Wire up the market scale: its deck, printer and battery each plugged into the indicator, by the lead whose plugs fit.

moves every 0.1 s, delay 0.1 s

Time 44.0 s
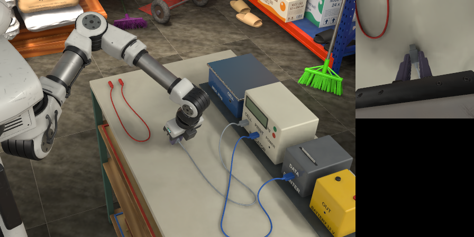C539 R496752529476591534581500558017e436665551

R502471505500503500500e490501504
R505470510502512500500e488498504
R508478514503523500500
R512482518504528499500
R513484520504530499500e480506508
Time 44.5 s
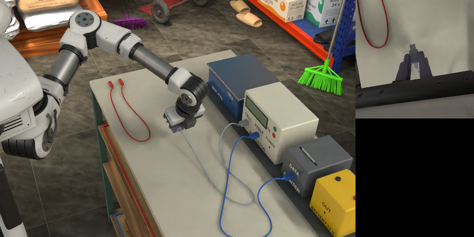C539 R498741534485590541592498538017e430663552

R513486520504530499500e478510510
R513491519504530499500e477504507
R513494518504529498500e476509508
R512497517504529499500e475520511
R512499517504530499500e473518510
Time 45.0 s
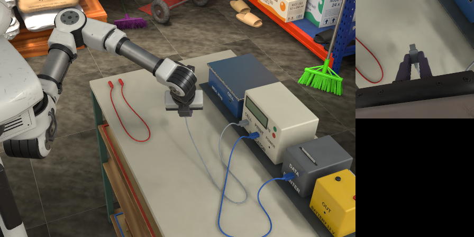C539 R505735543512587548599494486017e418669557

R513500517504530499500
R513499516504530498500
R513500516503530498500
R512500516503530499500
R512499516504530499500
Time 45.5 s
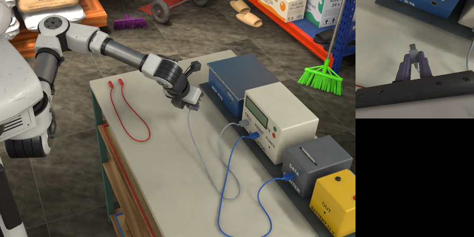C539 R512735552539584539577494437017e404674559

R512500514504530499500
R513502513503528499500
R521509515502521499500
R529516518502513499500
R530519516501506499500
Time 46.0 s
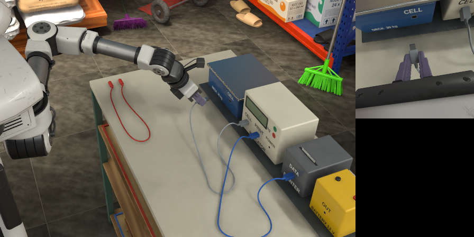C539 R521737559555581522541497409017e402680560

R525516512
R514509506
hold
R500500500
hold
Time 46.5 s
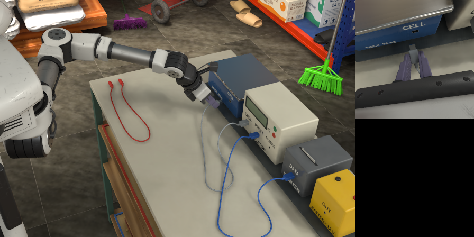C539 R530743564556580520538497408017e407684561

R501500500
R506499498500501501500
R511498496
R513498497501500501500
R512498499
R509499502
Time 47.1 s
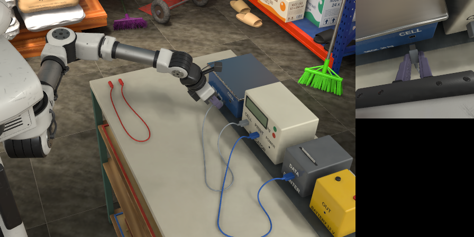C539 R534742562555581521538498407017e413683561

R507500502
R507500503
R507500503
R507500503
R508500503
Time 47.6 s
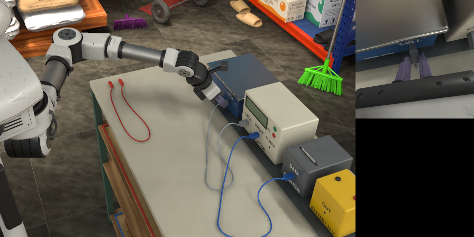C539 R538742564555581521538498407017e416683560

R509500504
R509500504
hold
R506500502
hold
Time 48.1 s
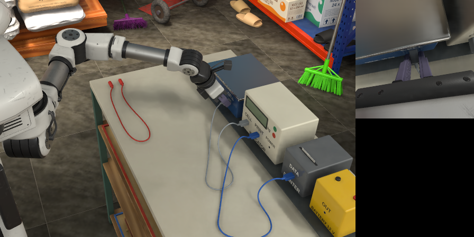C539 R540742565554582521538498407017e418684560

hold
R501500501
R498500500e495503501
Re496504501
R498500499
hold
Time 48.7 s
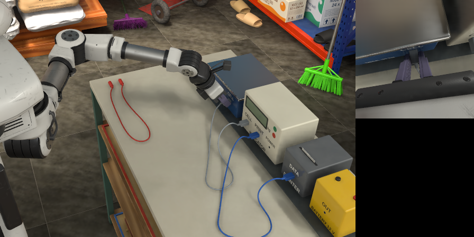C539 R540742565555581521538498407017e417685560

hold
R498500499500500501512
hold
hold
hold
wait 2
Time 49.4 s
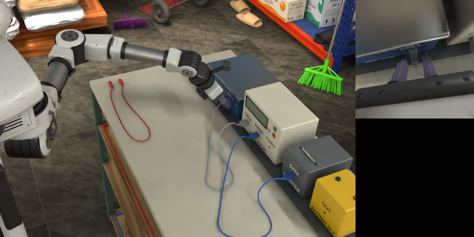C539 R539742564555581521538499407029e417684560

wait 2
R491486497
R479474495499499500500
R466475502499492500500
R457486512498482501500
R449496522496475502500
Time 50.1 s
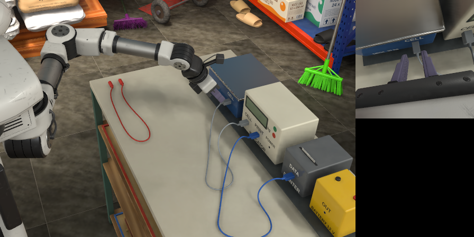C539 R529734565553581525545498411029e407677560

R443501527496471502500
R439504529496469502500
R439504529496468502500
R438504528496468502500e470495494
R438504528496468502500
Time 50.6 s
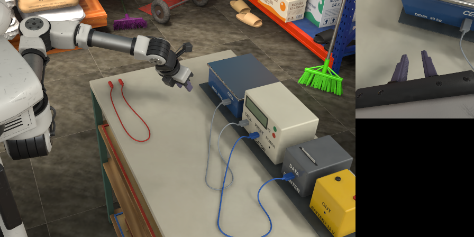C539 R499734579532585542584495446029e389672557

R438504527496468502500
R438504527496468502500
R439504526496468502500
R441504525496469503500
R449504521496469503500
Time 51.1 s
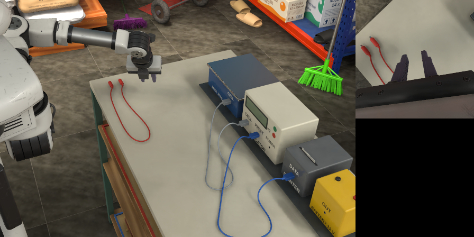C539 R464736594500589545600497506029e376669553

R456505517497471502500
R454509519498480501500
R448513523499489501500
R453515521499494501500
R465513515499496501500
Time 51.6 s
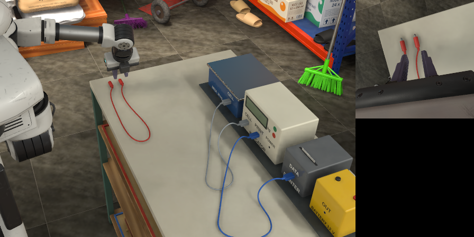C539 R442741603485591539593500537029e366671549

R482508508
R493503503500499500500
hold
hold
R505509498501500500500
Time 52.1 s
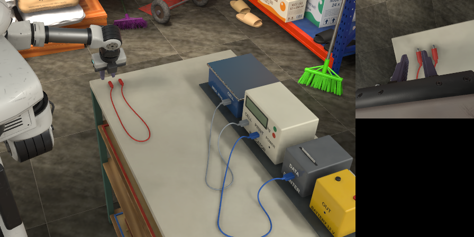C539 R435744606483591538592500539029e364672548

R509517497
R507521498
R503518499e502512504
R500511500
hold
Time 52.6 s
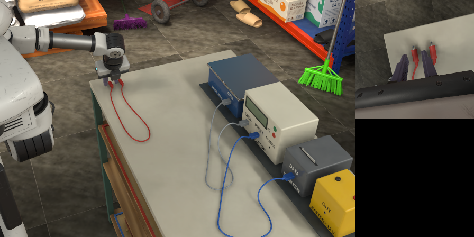C539 R438752606483591539592500540029e366676550

hold
R500500500500501501471
hold
R500500500500500500500
hold
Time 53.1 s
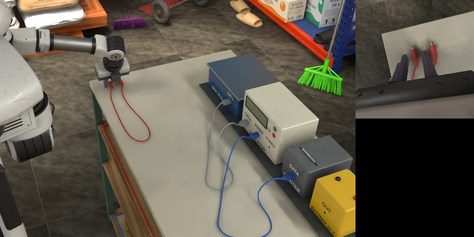C539 R437752606483590539592500539012e366676550

hold
hold
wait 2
R504484497
R509468492500502500500
R521460480500508500500
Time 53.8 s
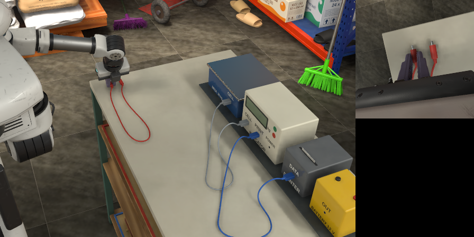C539 R438748605483590539592500539011e366673550

R533463468500514500500
R542474461500518500500
R545485458500520500500
R548494456500521500500e519498508
R550498454500521500500e524502511
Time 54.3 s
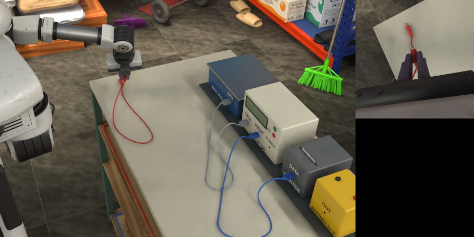C539 R457734587495590543599500511011e373665550

R551501452500522500500
R550501451500522500500
R550500452500521500500
R551500452500521499500
R551500451500522499500
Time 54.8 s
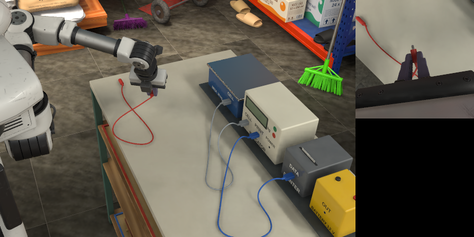C539 R483734562511590542596500473011e391665555

R550500450500522500500
R550500450500521500500
R550500451500521500500
R550500451500521500500e549507499
R550500450500522499500
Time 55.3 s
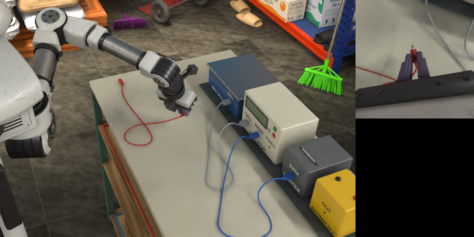C539 R509734536527590535579501439011e416666556

R550500450500522499500
R549499451500522500500
R547500453500523500500
R546502457500523499500
R547508470500516499500
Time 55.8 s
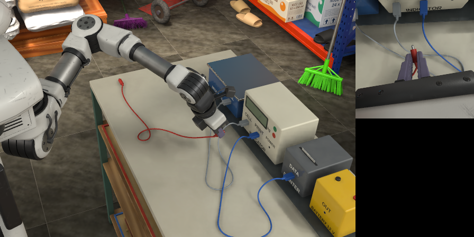C539 R536734509539590520545500411011e441670550

R548515483500508499500
R541519497499503500500
R530516506
R515509507500500499500
R505503504
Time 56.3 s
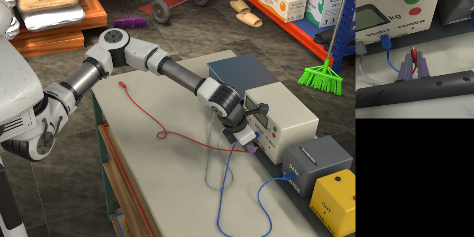C539 R554741506540590516538500407011e454677545

hold
hold
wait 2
R506500499
R513500498499500501500
R514500499
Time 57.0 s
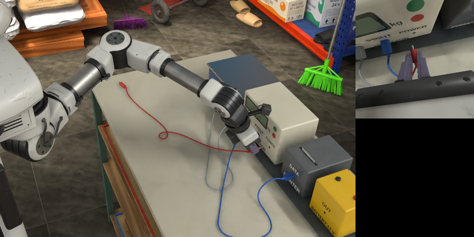C539 R556742506541590516538500407011e456677544

R511500501
R508499502
R508499503
R508500503
R508500503
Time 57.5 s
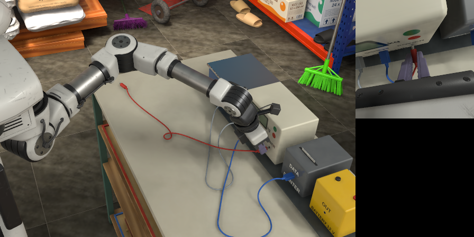C539 R561742507540590516538499407011e459678542

R509500504
R511500505
R510500504501500498500
hold
hold
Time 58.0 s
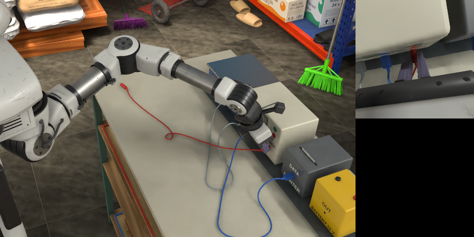C539 R563742507539591516538500407011e461679540

R502500501
R499500500
R498500500
hold
hold
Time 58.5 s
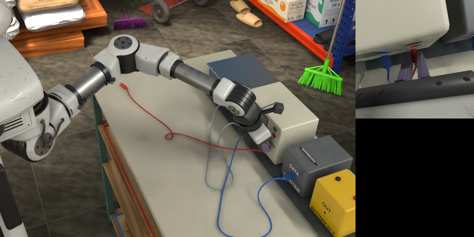C539 R563742507541590516538500407011e460678541

R499500500500500501518
hold
hold
hold
hold
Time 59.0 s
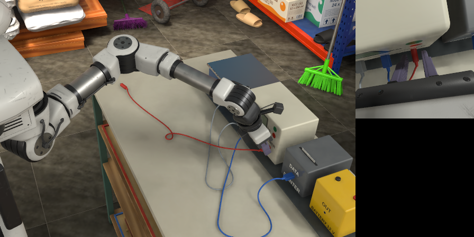C539 R562742507540590516538500407029e460678541

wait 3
R490486497
R479474496500498500500e485485507
R468474508500491499500e476483512
R461486525499483500500e470485515
R454496540499476500500e464488518
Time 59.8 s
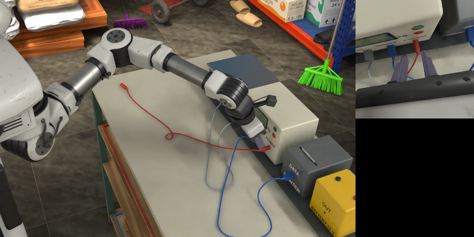C539 R553733509539590520545500411029e451672546

R449500547500472500500e461490518
R446502550500470501500
R446503551499469501500
R446503551499469500500
R446503551500469500500
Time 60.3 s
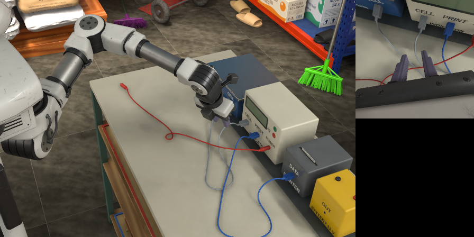C539 R526733533525590535583499444029e429667554

R445503551500470501500
R445503550499470501500e459512511
R445503549499470501500e459517511
R446503549500470500500e461511506
R446502548500470500500
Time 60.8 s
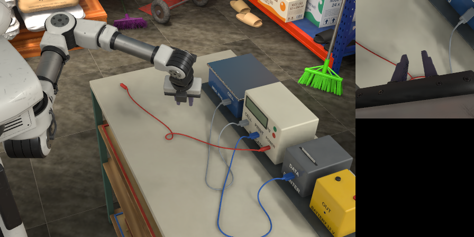C539 R496735562501591542600499500029e408670558

R445502547500470501500
R446502547500470501500
R447502546500470500500
R453503539500470500500
R460505533500473500500
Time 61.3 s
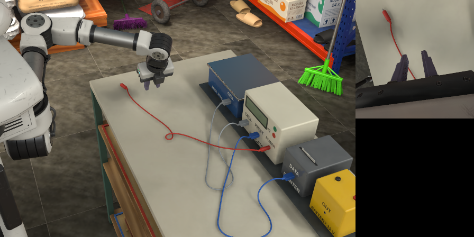C539 R471736584481591537588499547029e392670557

R461511535500483501500
R458515539500493501500e474511498
R462517535500498500500
R473515525
R486509513
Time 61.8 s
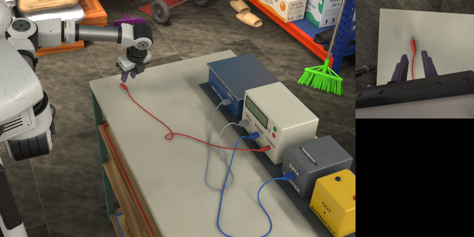C539 R451742601473591531576500565029e381675556

hold
hold
hold
R501508500
R501517499
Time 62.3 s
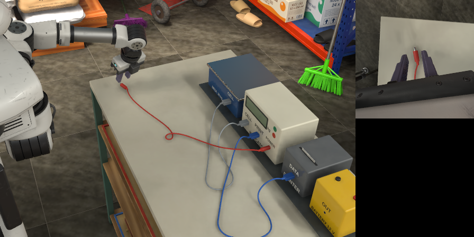C539 R449745603473591532576500565029e380676556

R502521499501501501500
R502518499
R501512498
hold
hold
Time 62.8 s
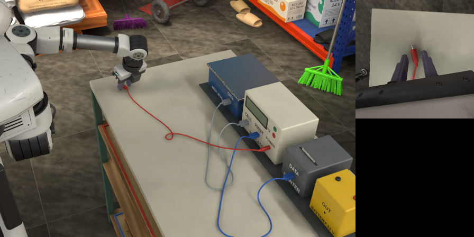C539 R450752602472590533577500564029e381679557

R500499500500500500471
hold
hold
hold
hold
hold
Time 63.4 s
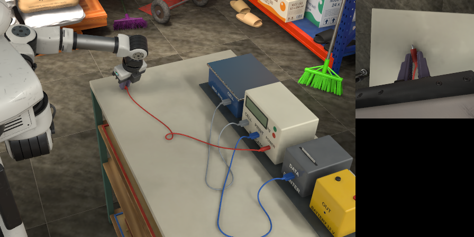C539 R450752602472590533577500564012e381679557

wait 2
R502485497
R506469491500502500500
R517460478500507500500
R527464465500512500500
R534474456500515500500e511486499
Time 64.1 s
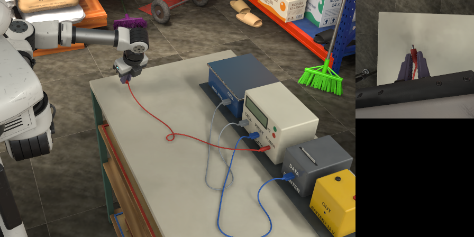C539 R454740596475590535581500559012e382671555

R536485453500517500500e515493501
R538494450499518500500
R540499448499518500500
R541500447500518500500
R541500446500518500500
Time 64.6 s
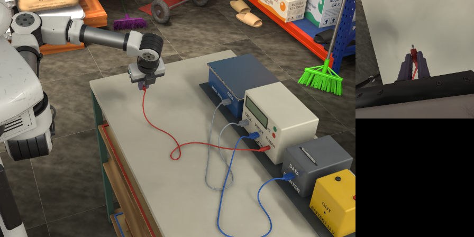C539 R473734571487590541595500531012e394667557

R541500446500518500500
R541501446500518500500e543500501
R541501446500518500500e544502500
R541500445499518500500e547503497
R541500445499518500500
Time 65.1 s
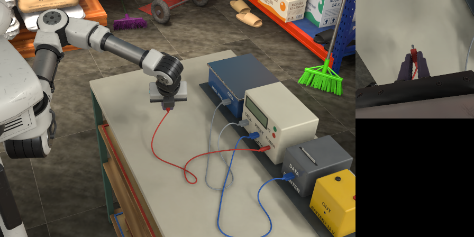C539 R494734543500590544600500499012e416667556

R541500445500518500500
R541500445500518499500
R541500445500518499500
R540500445500518500500
R540500445500519500500
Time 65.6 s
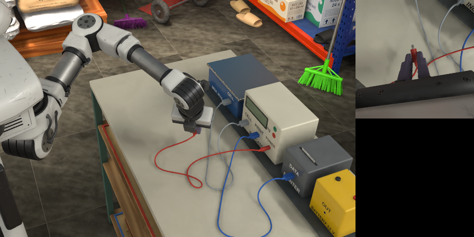C539 R515734514514590541595500467012e443667548

R541499445500519500500e546507475
R541499445500518499500
R540500444500518499500
R540500444500518499500
R540499444500518500500
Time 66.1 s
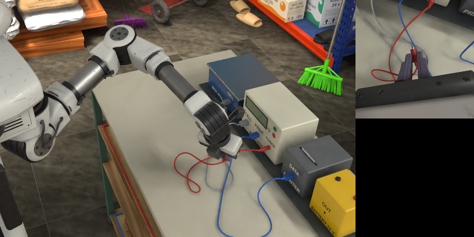C539 R538734482528590534577500436012e466670533

R540499445499518500500
R539499445500519499500
R539500445500519499500
R539500447500520499500
R539502451500520500500
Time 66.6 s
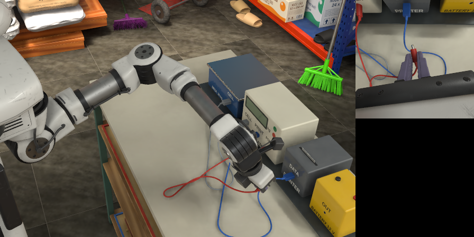C539 R557734456536590524554501416012e482673512

R542508464500515499500
R545515479499508499500
R540518495
R530516505
R516510507500500499500
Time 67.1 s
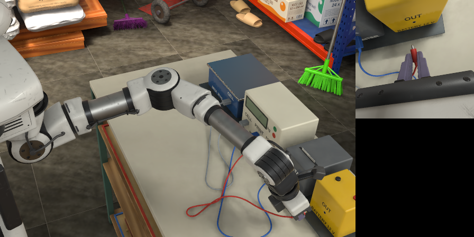C539 R577740443540590517538500408012e490681497

R506504505
hold
hold
hold
hold
R507500499500500501500
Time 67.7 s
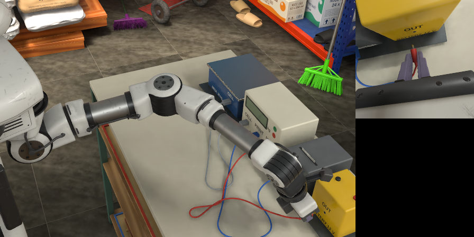C539 R580742445541590517538500408012e491682497

R513499497
R514499498500501501500
R511499500
R509500502
R508500503
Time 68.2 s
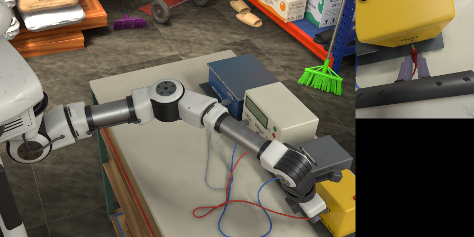C539 R585742444540590516537500407012e492683492

R507500504
R508500503
R509500504
R510500505
R510500504
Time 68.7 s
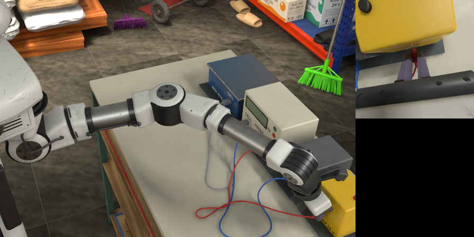C539 R588742445538591516538501407012e493684489

R507500503
hold
hold
R502500501
R499500500
R498500500
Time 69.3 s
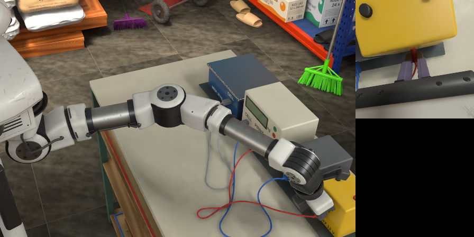C539 R589742445539591516537501407012e493684490

hold
hold
R499500500500499500517
hold
hold
R499499500
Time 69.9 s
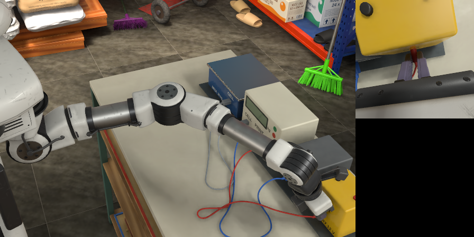C539 R588742445540590516538500407024e493684490

hold
hold
hold
R493489497
R485478493
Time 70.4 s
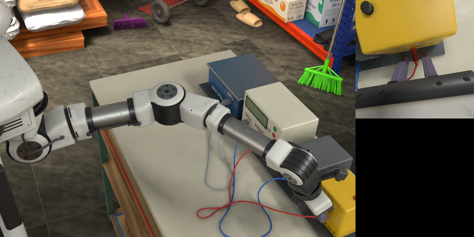C539 R587740445540590516538500407029e492683491

R476467490
R470462487e493479512
R465460485
R463461484500500501500
R465463485
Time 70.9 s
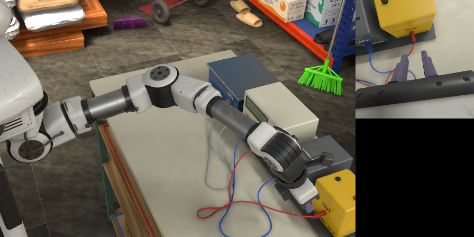C539 R572721439540590516538500407029e488671497

R469467487
R475475490
R482483493
R491491495
R497497499
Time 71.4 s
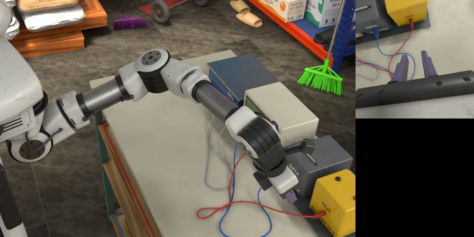C539 R561709434540590517538500407029e485664498

hold
R500500500
hold
hold
hold
